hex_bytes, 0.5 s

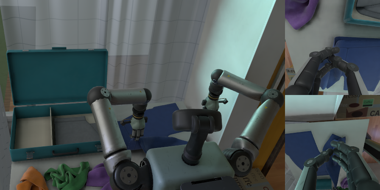R 511 1080 1310, 1 100 0, 28 -1 -96, 0, tips 0 -7 144, 23 4 147, 0 9 148, -23 5 146. L 112 1175 1204, 1 100 0, -29 0 96, 0, tips 0 -2 140, 23 8 140, 0 -16 149, -23 8 141. Base. Camera 1320, 8 59 80, 99 -13 0

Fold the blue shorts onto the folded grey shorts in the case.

71E8BC9E480080080064C8006767FA80098F7F280096C7F18009927EC800800800800800800FFF800800800800800800800800800800800800800800800
